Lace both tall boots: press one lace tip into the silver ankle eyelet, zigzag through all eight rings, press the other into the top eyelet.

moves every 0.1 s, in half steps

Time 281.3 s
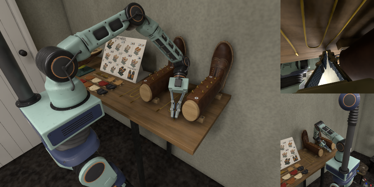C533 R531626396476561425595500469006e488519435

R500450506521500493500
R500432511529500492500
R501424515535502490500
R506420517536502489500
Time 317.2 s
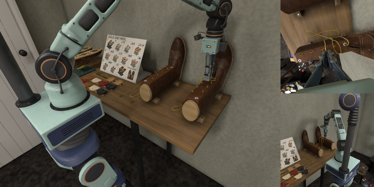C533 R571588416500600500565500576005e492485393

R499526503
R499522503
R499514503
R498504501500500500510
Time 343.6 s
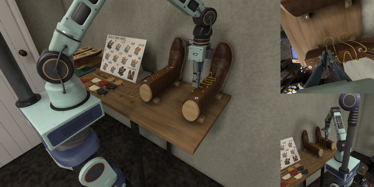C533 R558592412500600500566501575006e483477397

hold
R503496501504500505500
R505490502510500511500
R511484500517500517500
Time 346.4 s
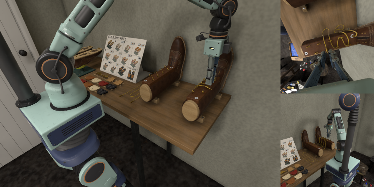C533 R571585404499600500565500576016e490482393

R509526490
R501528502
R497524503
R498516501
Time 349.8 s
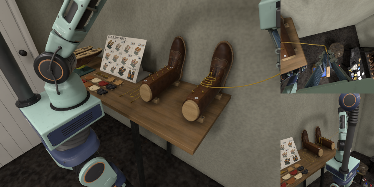C533 R590547342532594494569472433006e485475377

R486534543508544506500
R479550567512558509500
R474562583515570512500
R469570594517580513500
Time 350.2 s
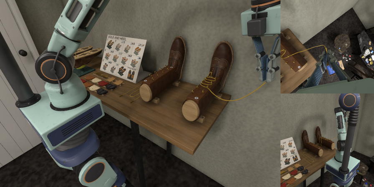C533 R587555352525596490542480412006e486477387

R468572596519584512500
R468568594519586512500e516536562
R468568594519584512500
R469568594517582513500
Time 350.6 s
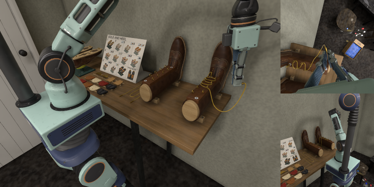C533 R578572376508599493474495404006e489484401

R467562588517578511500
R465548576513560508500
R460534561508534506500
R457522551
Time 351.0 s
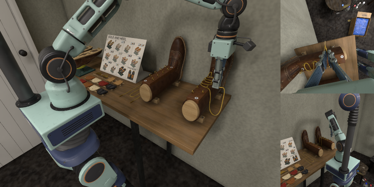C533 R570583393500600499435499424006e488487409

R453514546
R455510539500500500500
R468506528
R482504515
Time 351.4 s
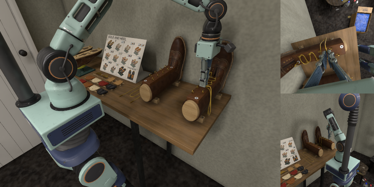C533 R561586401500600500435500424006e480482414

R494502506
hold
hold
hold
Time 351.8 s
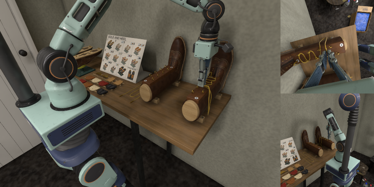C533 R560586402500600500435500424006e480482414

hold
hold
hold
hold
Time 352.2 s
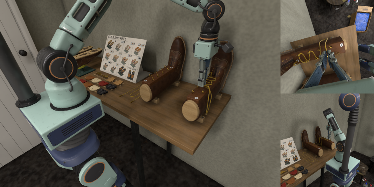C533 R560586402500600500435500424006e480482414

hold
hold
R497510499
R497520497502502499500
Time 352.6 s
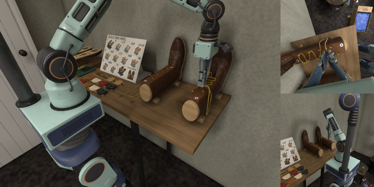C533 R560587402500600500435500424006e480482414

R499526496
R501524497
R502514499
R501504502500498500510
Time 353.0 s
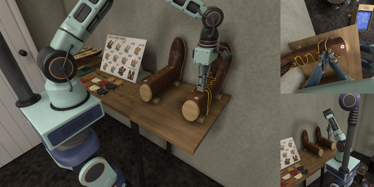C533 R560592401500600501434500425006e481484414

R500500500500498500507
hold
R500500500
R500496500
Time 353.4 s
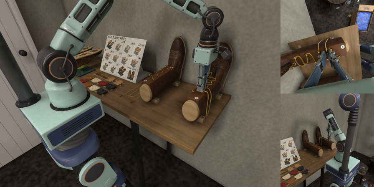C533 R560592401500600501435500424013e481484414

R499478503e489494506
R498460501500500500503
R508464493
R521478482
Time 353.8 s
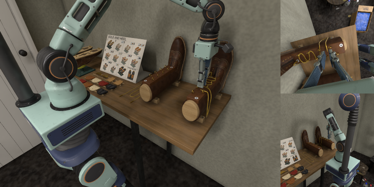C533 R561585401500600501435501424016e480482414

R530498472
R532512472
R519526483
R503534497
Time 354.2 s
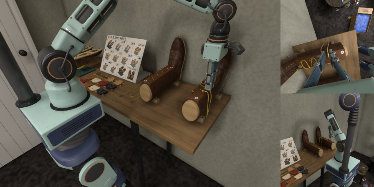C533 R567587396499600501435500424016e486486411

R496532506
R498524505
R499512503
hold
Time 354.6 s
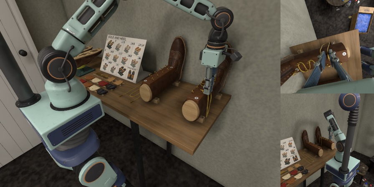C533 R566592396500600501435500424016e486487412

hold
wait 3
R498500501500500500484
hold
hold
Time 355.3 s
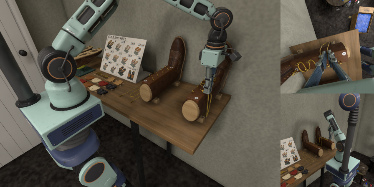C533 R566592396500600500435500424007e486487412

R500498500
hold
hold
R500500500497500499500
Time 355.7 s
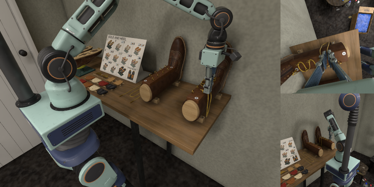C533 R566592396500600500435500424006e486487412

R501494504493500492500
R501488508488502485500
R501482508482502479500
R500482511479500478500
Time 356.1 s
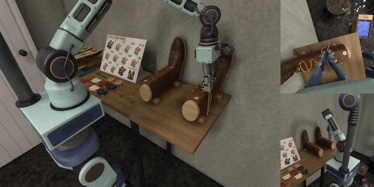C533 R566589398513599490434501425006e479484417

R495486515483500483500
R489494517490500489500
R486502515
R482506515
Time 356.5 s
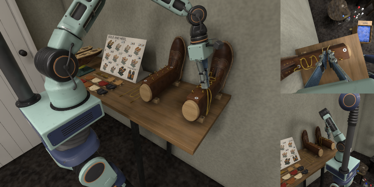C533 R563588401520597483435501424006e471482424

R484508514
R484508514501500504500
R489508510509500514500
R494508506518500521500
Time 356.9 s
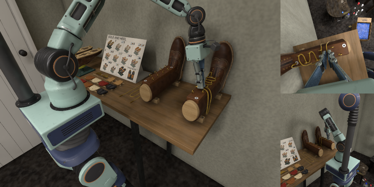C533 R560590404514598487434499425006e471482424

R498508501521500522500
R498506501519500519500
hold
R499500503503500503510
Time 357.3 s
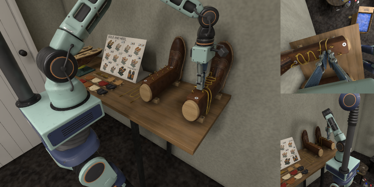C533 R560591404503600498434500425006e479483417

R499500503500500500507
hold
hold
R501498502
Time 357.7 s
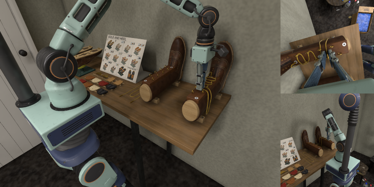C533 R560591404503600498434500425013e479483417

R502482499503500503500
R502466499504500505503e504498492
R491466505503500503500
R481482517
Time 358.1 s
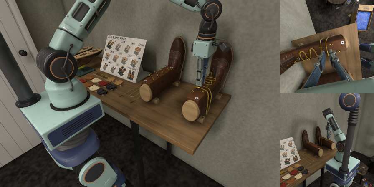C533 R560586404500600500434500425016e478482416

R471498525
R470510528
R482520515
R499528503
